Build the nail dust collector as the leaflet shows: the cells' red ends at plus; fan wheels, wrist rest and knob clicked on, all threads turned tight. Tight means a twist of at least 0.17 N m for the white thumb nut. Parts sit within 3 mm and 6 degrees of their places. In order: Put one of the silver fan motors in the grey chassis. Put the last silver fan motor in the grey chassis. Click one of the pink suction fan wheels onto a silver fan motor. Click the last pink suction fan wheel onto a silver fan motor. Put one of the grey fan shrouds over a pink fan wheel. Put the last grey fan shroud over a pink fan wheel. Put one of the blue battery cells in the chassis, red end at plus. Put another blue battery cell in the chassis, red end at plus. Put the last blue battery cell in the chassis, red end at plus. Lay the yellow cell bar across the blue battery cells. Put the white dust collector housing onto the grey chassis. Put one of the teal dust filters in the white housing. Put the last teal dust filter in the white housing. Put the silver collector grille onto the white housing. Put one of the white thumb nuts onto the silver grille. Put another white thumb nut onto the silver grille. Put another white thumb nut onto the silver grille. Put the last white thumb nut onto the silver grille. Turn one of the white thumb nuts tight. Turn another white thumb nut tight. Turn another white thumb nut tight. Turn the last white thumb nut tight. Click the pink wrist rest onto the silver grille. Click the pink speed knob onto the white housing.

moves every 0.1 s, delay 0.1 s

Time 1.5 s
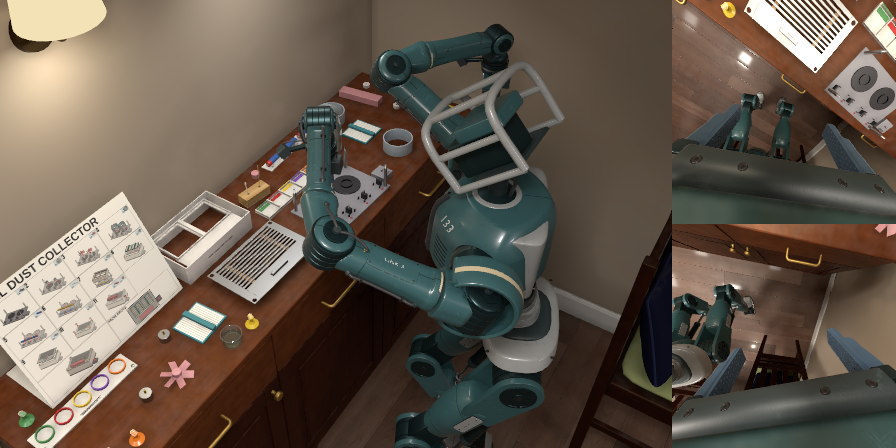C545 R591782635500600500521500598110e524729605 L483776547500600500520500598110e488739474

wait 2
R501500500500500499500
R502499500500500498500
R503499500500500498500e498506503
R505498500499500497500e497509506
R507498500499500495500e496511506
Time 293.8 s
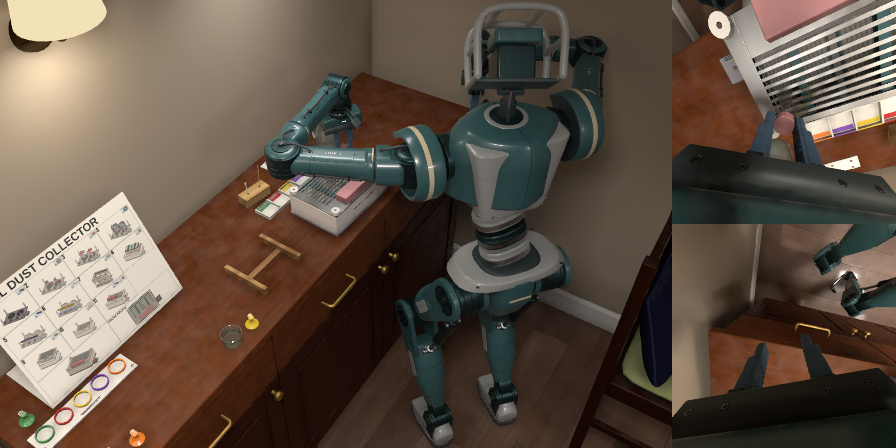C545 R592813683502600500487500401044e667764678 L497818647507600502403507476025e458770579

L551505498500537499500
L539510499500529499500
L526516499500519500500
L513525500500509500500
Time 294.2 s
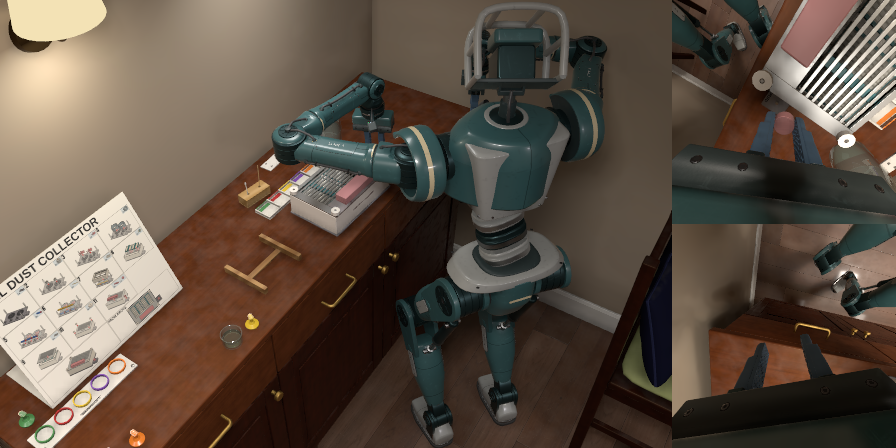C545 R592813683502600500487500401044e667764678 L520821646507600498406507533025e462772595

L504532500
L500528500
L499518500
L499509500
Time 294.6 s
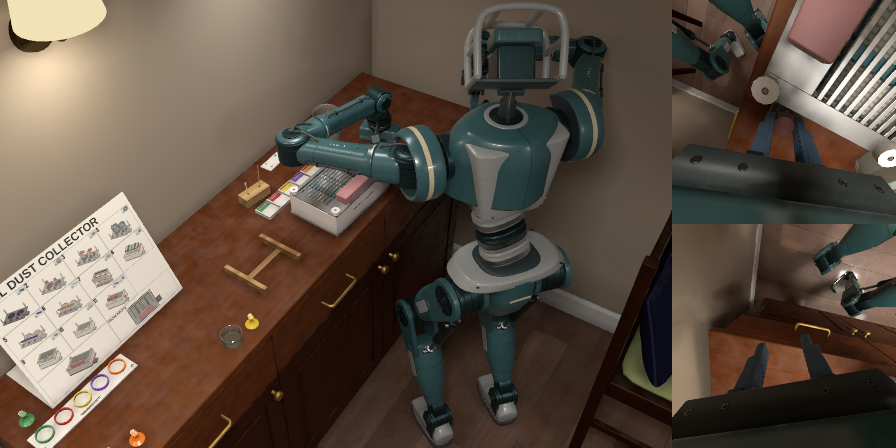C545 R592813683502600500487500401044e667764678 L522832646507600498407507537025e463776596

hold
hold
hold
L500502500
L500505501500501500500
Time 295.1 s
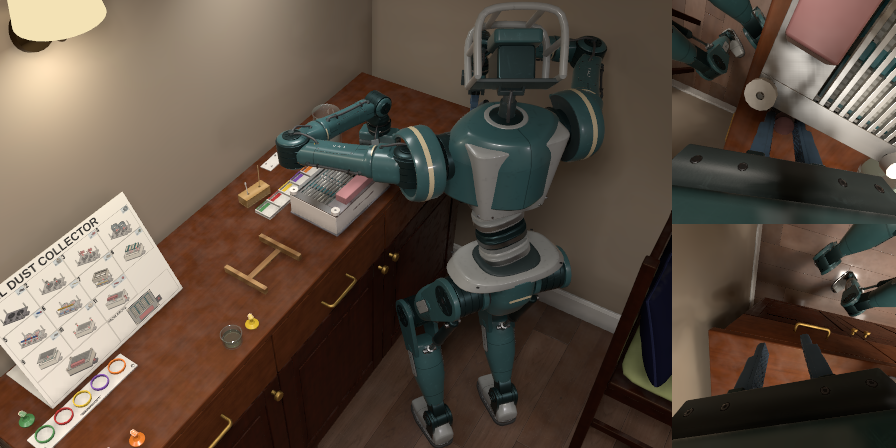C545 R592813683502600500487500401044e667764678 L522834646507600498407507537025e463777595

L500506501
L500505500
L500505500
L500505500
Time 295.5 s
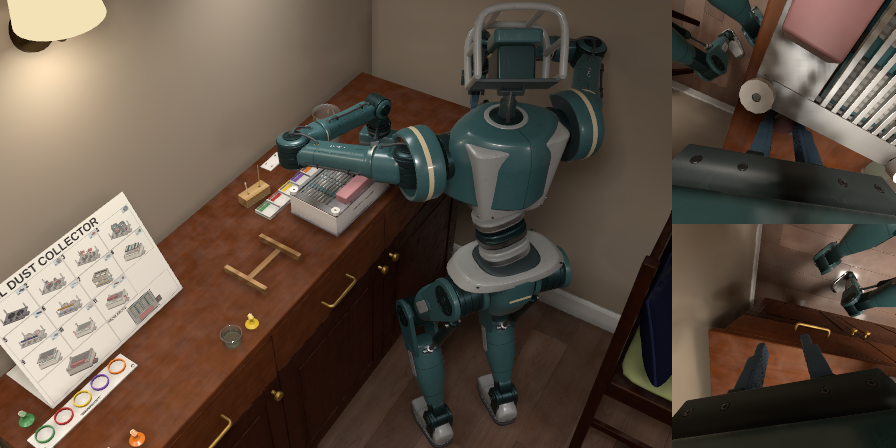C545 R592813683502600500487500401044e667764678 L522836646507600498408507538025e463778596

hold
hold
hold
L500504500
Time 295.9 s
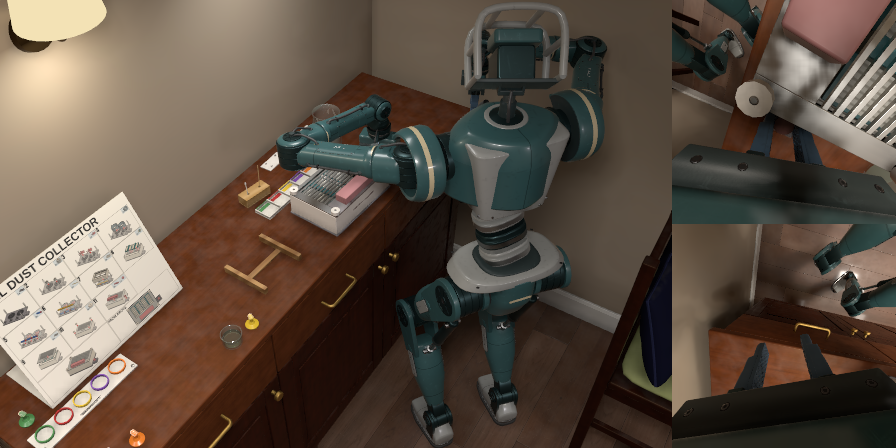C545 R592813683502600500487500401044e667764678 L522838646507600498408507538025e463779596

L500507500
L500509500
L500512500
hold
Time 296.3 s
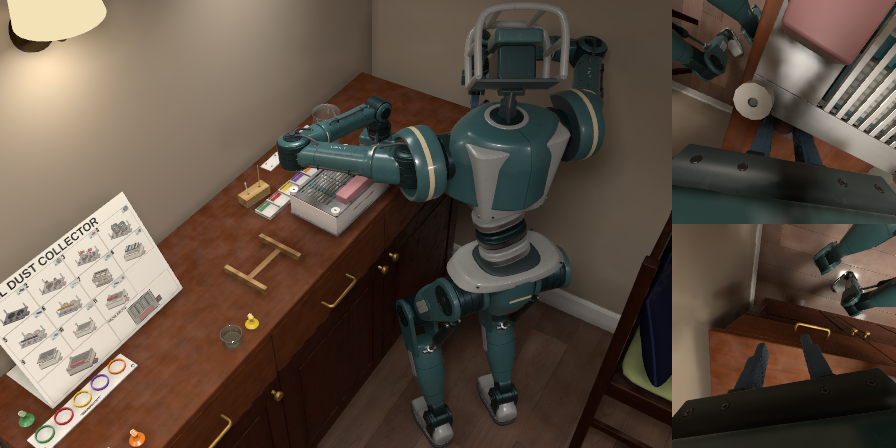C545 R592813682502600500487500401044e667764678 L522838646507600498408507538025e463779595

hold
L499508499
L500504499
L500500500
L500497500
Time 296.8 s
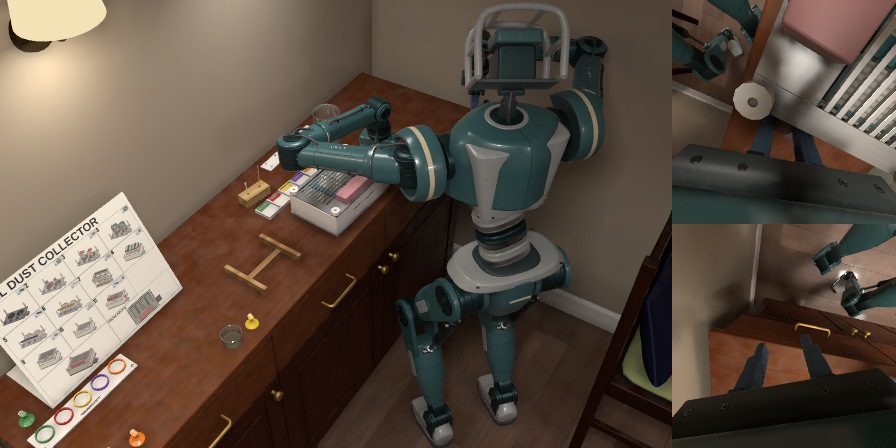C545 R592813683502600500487500401044e667765678 L522839646507600498408507538025e463779596

hold
hold
L500496500499500500510
L500497500499500500508
L500498500500500500500
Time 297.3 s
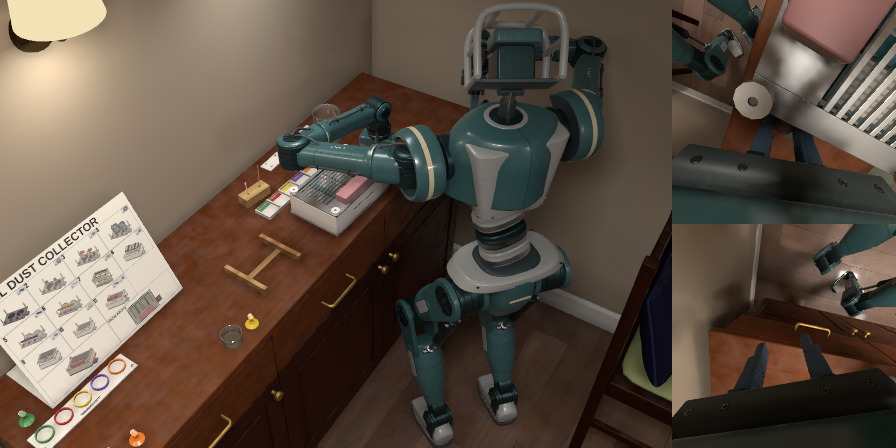C545 R592813683502600500487500401044e667764678 L522838646507600498408507538027e463779596

hold
hold
hold
L500494499
L500486499e499491500
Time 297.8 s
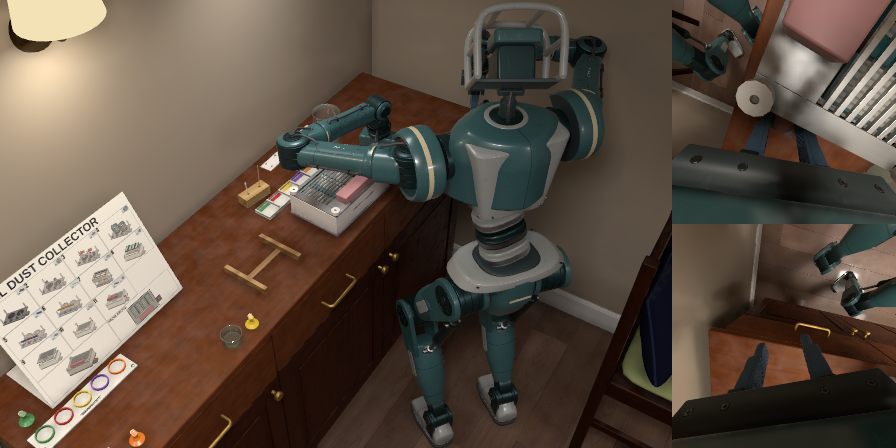C545 R592813683502600500487500401044e667764678 L522838646507600498408507538033e463779596

L501475500e499487501
L505468499e501485505
L517467496500500501500
L531471492501500502500
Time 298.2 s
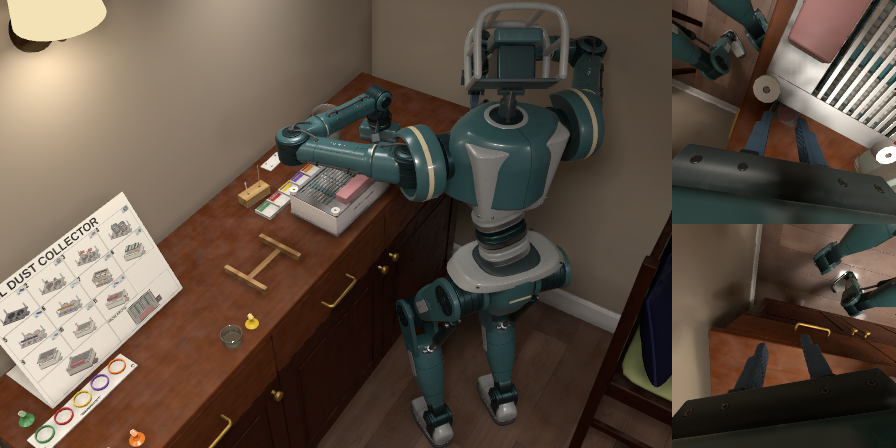C545 R592813683502600500487500401044e667765678 L523828645507600498408507538033e463774596

L542478490501500502500
L547484488501500503500
L546488489
L542490490500500502500
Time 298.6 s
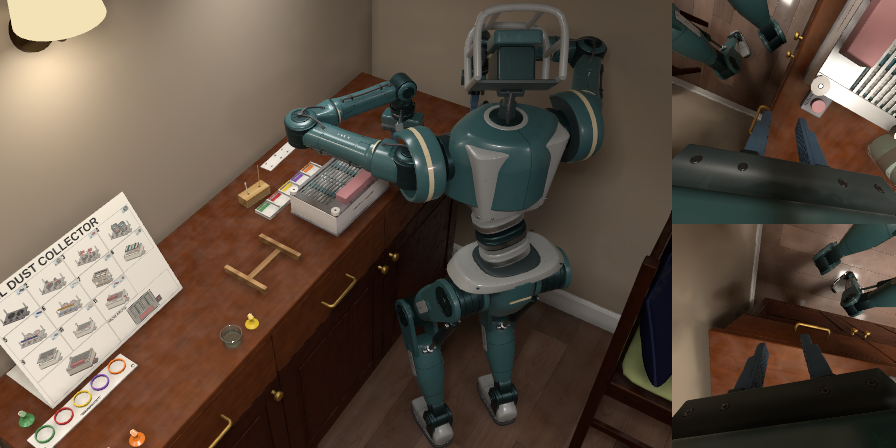C545 R592813683502600500487500401044e666765678 L540817641503600500407503538033e470769610

L530493492
L519496495501500501500
L508499497
L502500499
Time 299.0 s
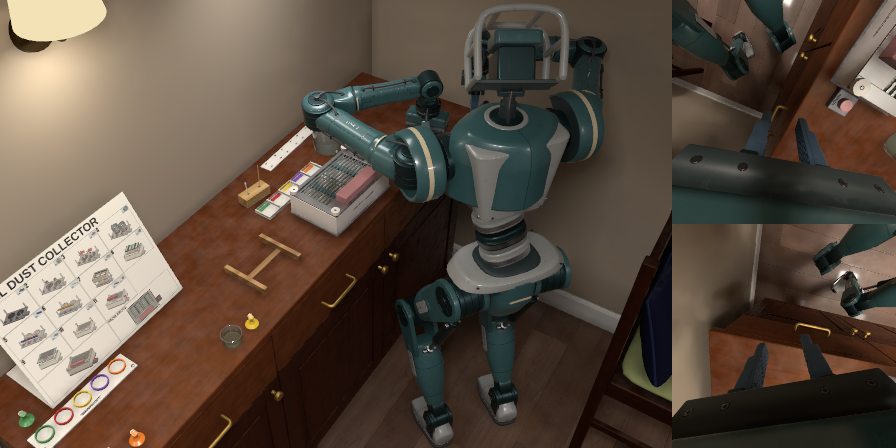C545 R592813683502600500487500401044e666765678 L553814637501600500407500537033e479766622

hold
hold
hold
hold
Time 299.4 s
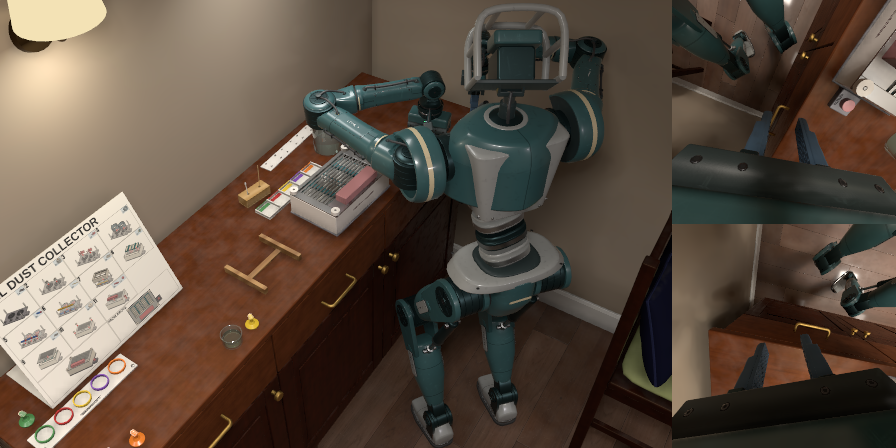C545 R592813683502600500487500401044e666765678 L554814637501600501407500538033e480766622

hold
hold
hold
hold
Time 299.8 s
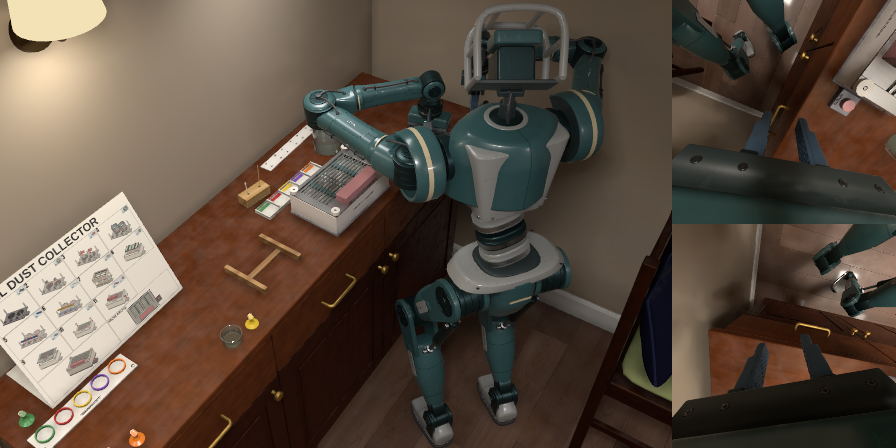C545 R592813683502600500487500401044e667765678 L554814637501600501407500538033e480766622

done
